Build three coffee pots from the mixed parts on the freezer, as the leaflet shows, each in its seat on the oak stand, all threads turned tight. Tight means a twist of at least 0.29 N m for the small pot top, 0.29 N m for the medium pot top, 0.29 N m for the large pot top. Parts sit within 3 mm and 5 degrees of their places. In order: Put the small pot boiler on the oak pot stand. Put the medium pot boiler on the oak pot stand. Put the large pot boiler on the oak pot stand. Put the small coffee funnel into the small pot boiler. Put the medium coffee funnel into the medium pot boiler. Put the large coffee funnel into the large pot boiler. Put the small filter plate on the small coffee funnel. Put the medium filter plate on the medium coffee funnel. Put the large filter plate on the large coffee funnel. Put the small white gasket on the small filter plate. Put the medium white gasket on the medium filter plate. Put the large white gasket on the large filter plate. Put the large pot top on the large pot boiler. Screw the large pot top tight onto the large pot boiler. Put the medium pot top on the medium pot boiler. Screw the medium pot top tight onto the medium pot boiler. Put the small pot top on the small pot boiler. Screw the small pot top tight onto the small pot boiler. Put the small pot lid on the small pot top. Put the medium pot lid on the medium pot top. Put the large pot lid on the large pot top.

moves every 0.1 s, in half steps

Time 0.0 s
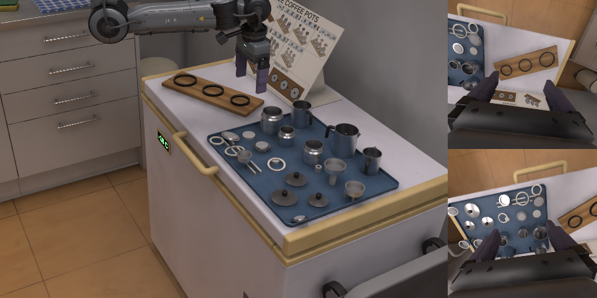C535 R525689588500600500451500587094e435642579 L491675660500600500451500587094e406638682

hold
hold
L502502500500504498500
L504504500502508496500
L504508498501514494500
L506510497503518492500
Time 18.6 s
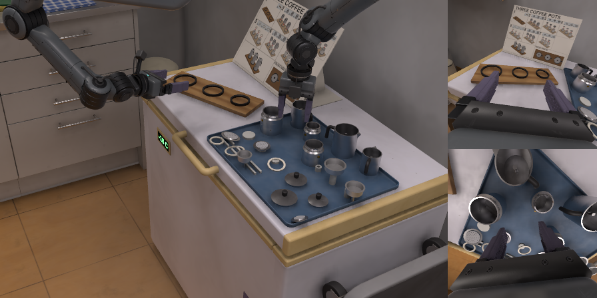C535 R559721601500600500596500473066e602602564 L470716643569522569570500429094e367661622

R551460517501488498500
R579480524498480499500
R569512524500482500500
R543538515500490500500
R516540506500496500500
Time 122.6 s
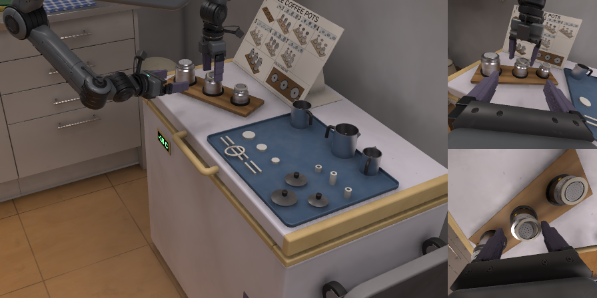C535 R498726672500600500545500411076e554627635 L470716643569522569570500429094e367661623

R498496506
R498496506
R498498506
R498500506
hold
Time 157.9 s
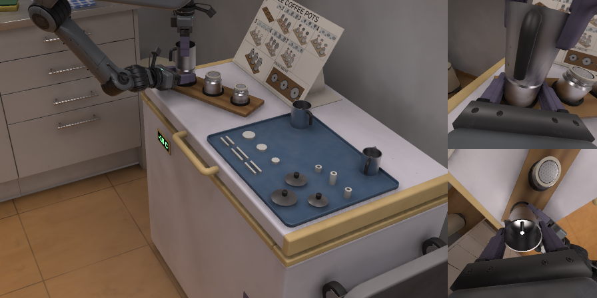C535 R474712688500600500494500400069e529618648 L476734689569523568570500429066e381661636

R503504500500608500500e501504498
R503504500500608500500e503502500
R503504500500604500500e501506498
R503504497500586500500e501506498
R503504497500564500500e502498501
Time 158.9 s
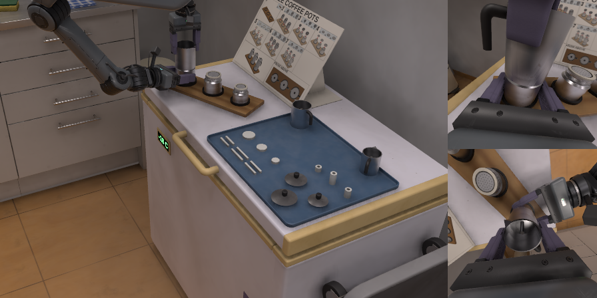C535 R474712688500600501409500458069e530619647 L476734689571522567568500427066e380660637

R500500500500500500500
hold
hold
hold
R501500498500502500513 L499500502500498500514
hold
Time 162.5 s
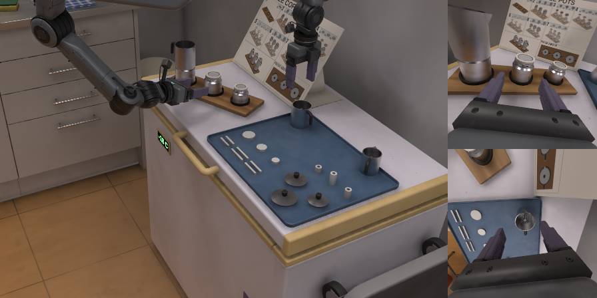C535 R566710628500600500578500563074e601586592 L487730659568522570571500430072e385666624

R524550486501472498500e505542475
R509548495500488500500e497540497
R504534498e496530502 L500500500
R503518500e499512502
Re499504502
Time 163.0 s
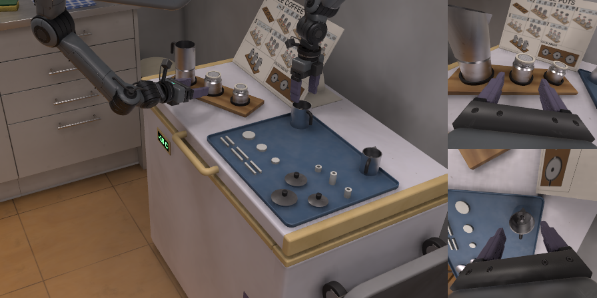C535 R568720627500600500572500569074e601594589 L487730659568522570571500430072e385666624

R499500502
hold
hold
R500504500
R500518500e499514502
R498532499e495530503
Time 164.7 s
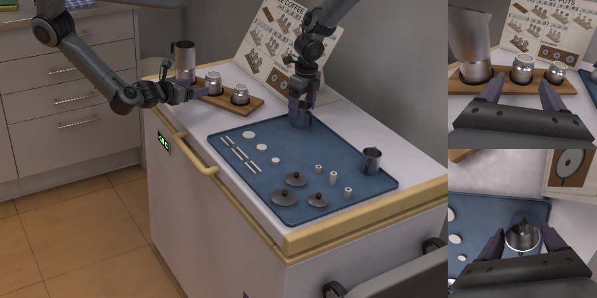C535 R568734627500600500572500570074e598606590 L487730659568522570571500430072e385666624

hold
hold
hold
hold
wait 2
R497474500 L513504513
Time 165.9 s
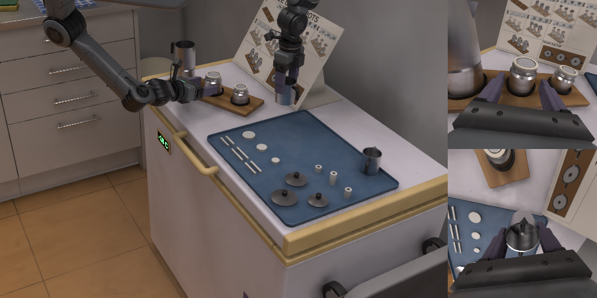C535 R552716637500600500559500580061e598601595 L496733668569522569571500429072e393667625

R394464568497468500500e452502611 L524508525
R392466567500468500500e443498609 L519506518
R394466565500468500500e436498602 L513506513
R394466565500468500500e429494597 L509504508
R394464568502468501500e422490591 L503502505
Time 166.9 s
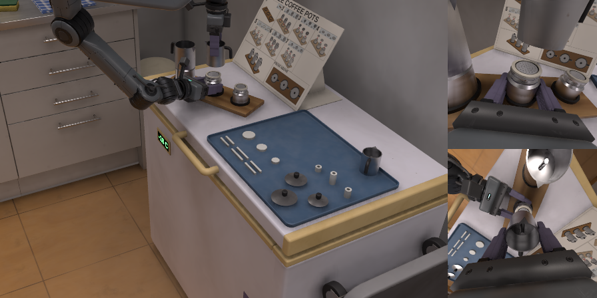C535 R499705670500600500509500600061e559600643 L500735672569523569571500429059e399667626

R489540507500496500500
R499528502
R502514501
hold
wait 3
R500500500
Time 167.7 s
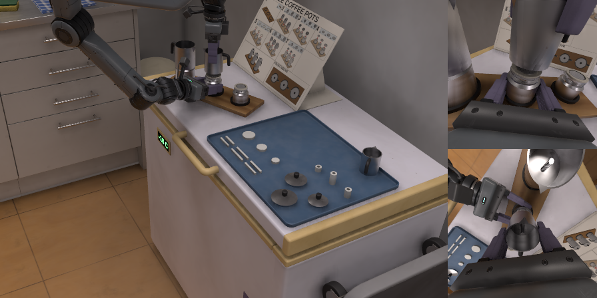C535 R498710671500600500508500600061e556604644 L500735672569523569571500429059e399667626

R500506500500498500500
R502510501
R502508501
R500508500
R500510500
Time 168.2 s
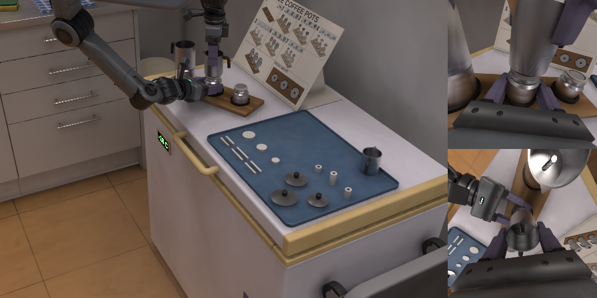C535 R499713671500600500507500600061e556606644 L500735672569523569571500429059e399667626

R500510500
R499508502
R497506500
R498504499
R498504499
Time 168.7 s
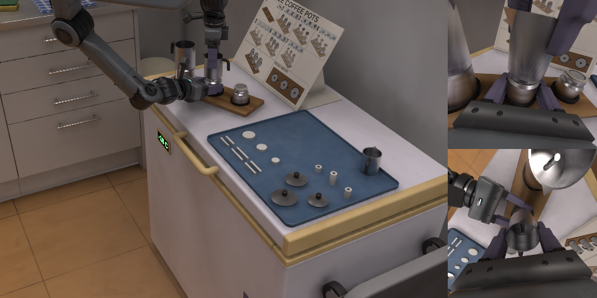C535 R498715671500600500507500600061e555607644 L500735672569523569571500429059e399667626

R500508500
R500510500
R500510500
R500506500
R500502500
hold
R500502500
hold
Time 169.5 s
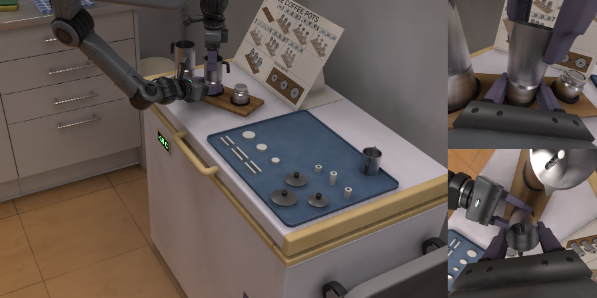C535 R498717671500600500507500600061e554608644 L500735672569523569571500429058e399667626

R500502500500526500500
R500502500500574500500
R500502500500606500500
R502502501500614500500
R502502501500614500500
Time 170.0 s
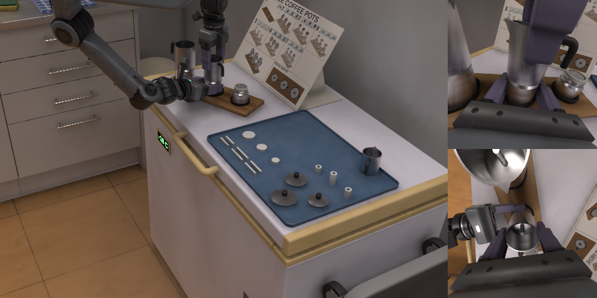C535 R498717671500600500570500572061e556614641 L500735672569523569571500429058e399667626

R502502501500616500500
R500502500500614500500
R500502500500614500500
R500502500500614500500e502512491
R501502498500616500500e503502497
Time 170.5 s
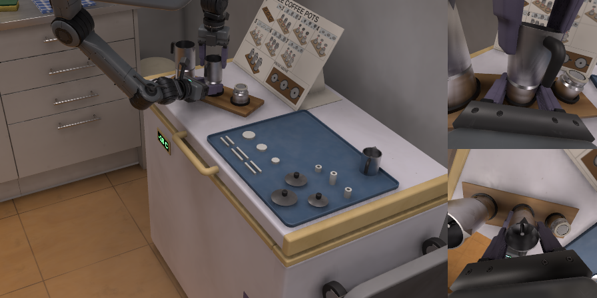C535 R498717671500600500595500469061e557621637 L500735672569523569571500429058e399667626

R500502500500614500500e503502497
R501502498500614500500e500506497
R501502498500614500500e500500500
R501502498500614500500e501502498
R501502498500614500500e500500500
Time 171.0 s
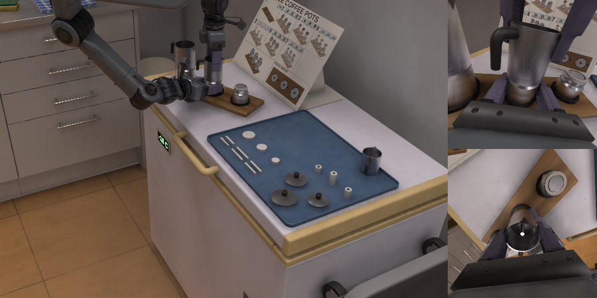C535 R498717671500600500515500401061e557622636 L500735672569523569571500429058e399667626

R501502498500616500500e500504497
R500502500500616500500e500500500
R498502499500614500500e500500500
R498502499500614500500e500502500
R498502499500614500500e499498502
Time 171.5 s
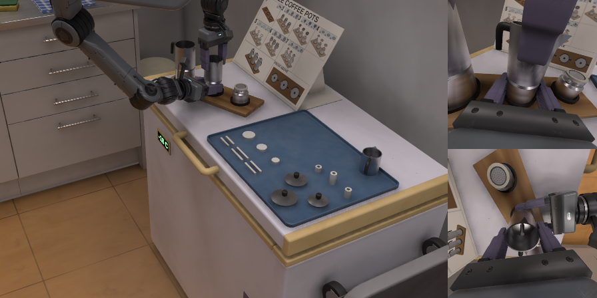C535 R498717671500600500418500443061e557622636 L500735672569523569571500429058e399667626

R500502500500614500500e500500500
R498502499500616500500
R500502500500588500500
R500502500500540500500
R500500500500510500500
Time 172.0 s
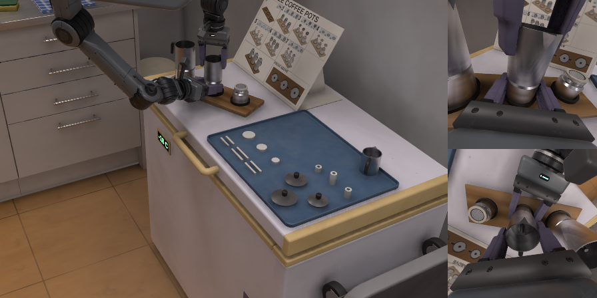C535 R498717671500600500403500523061e557625635 L500735672569523569571500429058e399667626

hold
hold
R500502500500500500515
hold
hold
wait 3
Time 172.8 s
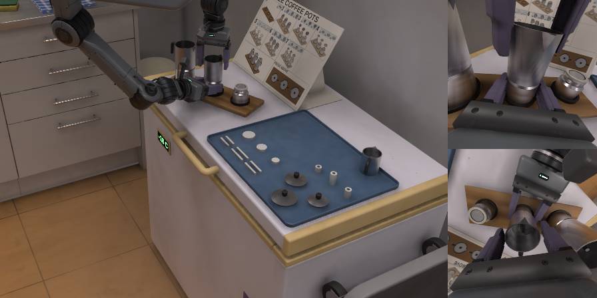C535 R498718671500600500403500524075e557625634 L500735672569523569571500429058e399667626

hold
hold
R500488500500492500500e501484508
R500468500500480500500e506462518
R500460503500460500500e506446524
R502466501498434499500e504438527
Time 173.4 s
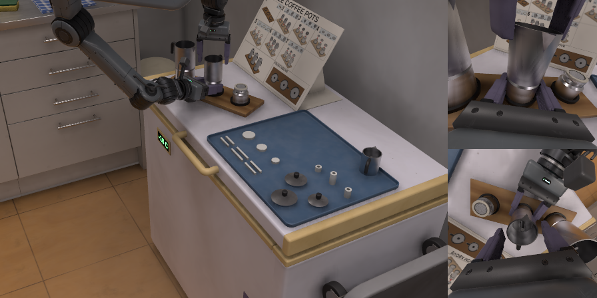C535 R498712671500600500400500507076e558618638 L500735672569523569571500429058e399667626

R500476500498412499500e499448523
R500490500500400500500e497464516
R498498499500394500500e495472512
R498500499500392500500
R500500500500392500500
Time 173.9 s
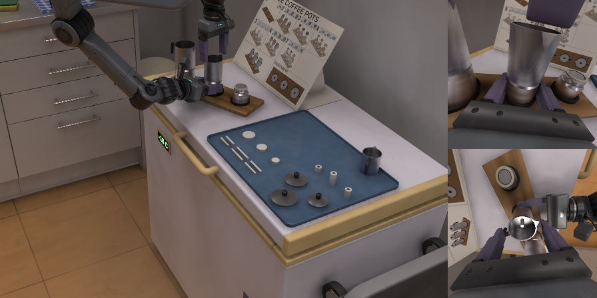C535 R498709671500600501437501423076e557607642 L500735672569523569571500429058e399667626

R500500500500392500500
R500500503500392500500
R502500501500392500500
R500500500500392500500
R500500500500390500500e487466513
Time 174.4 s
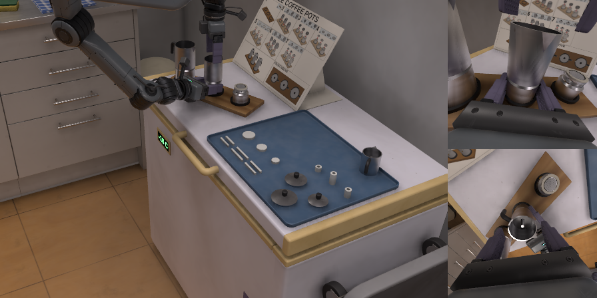C535 R498709671500600500536500407076e555601645 L500735672569523569571500429058e399667626

R498500499500390500500
R500498500500392500500
R500500500500392500500
R500500500500392500500e489484507
R500500500500392500500e495490503
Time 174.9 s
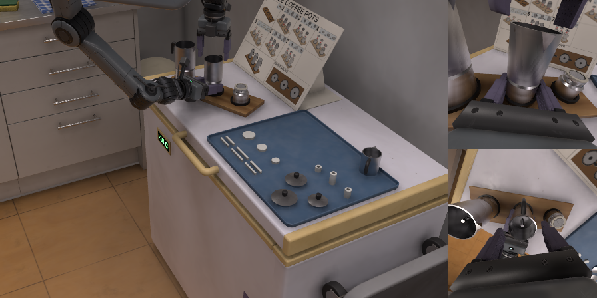C535 R498709671500600500599500485076e551593648 L500735672569523569571500429058e399667626

R500498500500392500500e500500500
R500500500500392500500e500502500
R500502500500392500500e504500498
R500500500500392500500e500502500
R500498500500392500500e500496500
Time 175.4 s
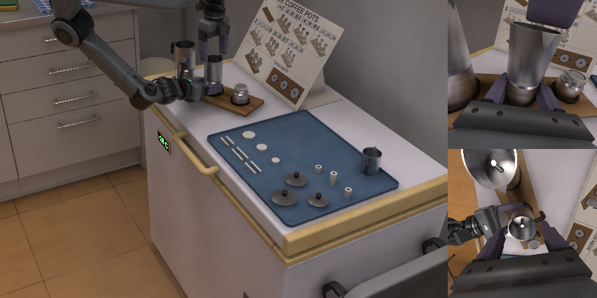C535 R498709671500600500563500578076e551593648 L500735672569523569571500429058e399667626

R500500500500390500500e500498500
R500500500500390500500e500502500
R500508500500400500500e501508498
R500520500500412500500e498516499
R500530500500430500500e496524499
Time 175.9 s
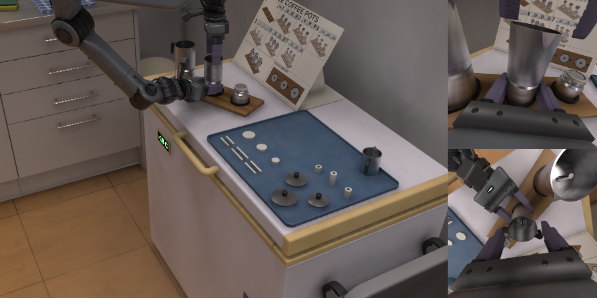C535 R498710671500600500478500597076e551595648 L500735672569523569571500429058e399667626

R500530500500454500500e492522501
R500524500500476500500e496516499
R500514500e494512501
R500508500500498500473e497504500
hold
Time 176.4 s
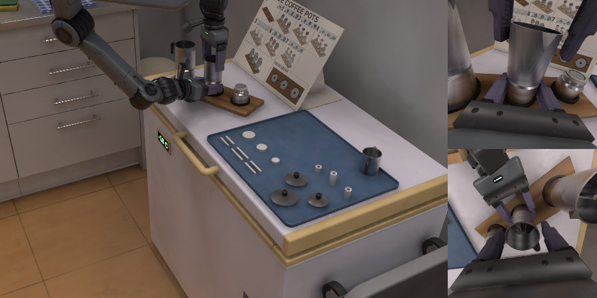C535 R498717671500600500449500586076e549599648 L500735672569523569571500429058e399667626

hold
R500500500
hold
hold
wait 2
R500502500500546500500
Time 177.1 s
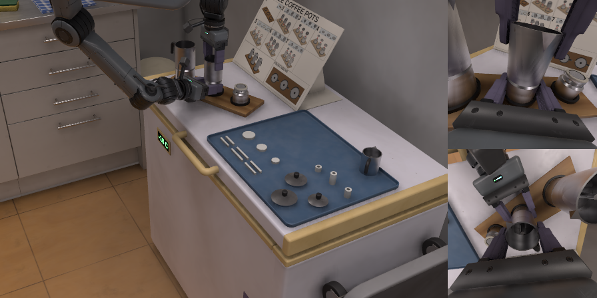C535 R498717671500600500453500588061e549598648 L500735672569523569571500429058e399667626

R500504500500592500500
R500504500500606500500
R500504500500608500500
R500504500502608501500
R500504500502606501500
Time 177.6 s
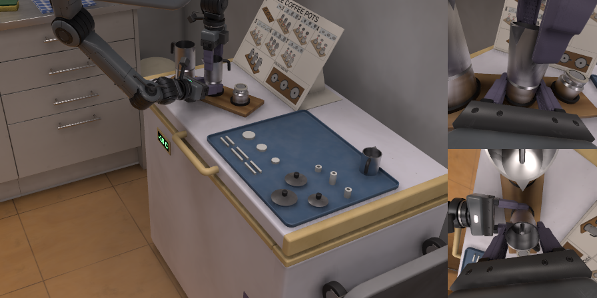C535 R498717671500600500550500586061e554607644 L500735672569523569571500429058e399667626

R500504500500606500500
R500504500500608500500
R500504500502608501500
R500504500500608500500e507526485
R500504500500608500500
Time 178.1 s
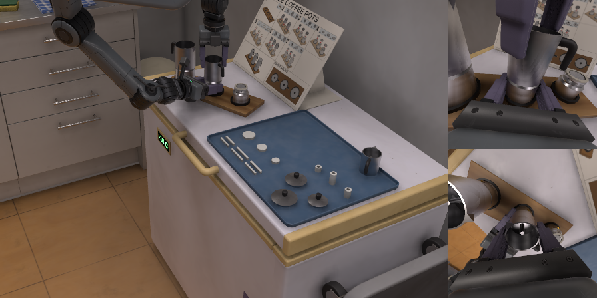C535 R498717671500600500600500501061e556616640 L500735672569523569571500429058e399667626

R500504500500606500500
R500504500500606500500
R500504500500608500500
R500504500500608500500e501510496
R500504500500608500500
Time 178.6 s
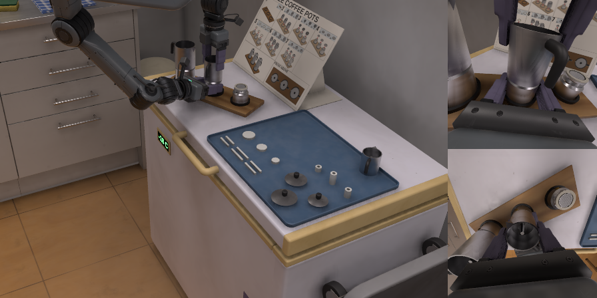C535 R498717671500600500553500415061e557622636 L500735672569523569571500429058e399667626

R500502500500608500500e499500502
R501504498500608500500e500494503
R500502500500606500500e497496503
R501502498500606500500e498502499
R500502500500606500500e497502500
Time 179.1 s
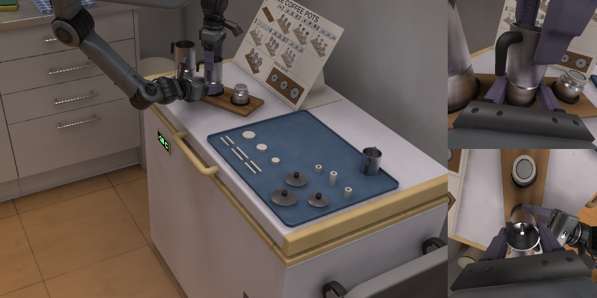C535 R498717671500600500454500411061e557622636 L500735672569523569571500429058e399667626

R500502500500602500500e498506499
R500502500500584500500e499498502
R501502498500562500500
R500502500500544500500e500502500
R500502500500532500500
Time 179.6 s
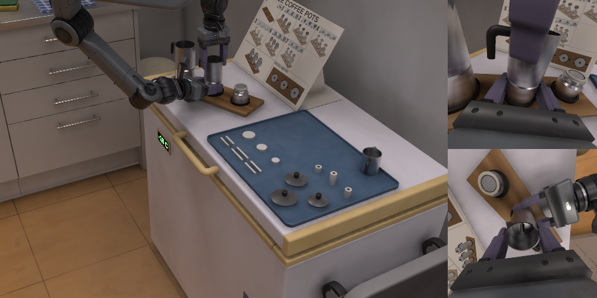C535 R498717671500600500412500453061e557622636 L500735672570523568570500428058e398667627

R500502500500520500500
hold
hold
R500502500500506500512 L500500500500496500513
hold
hold
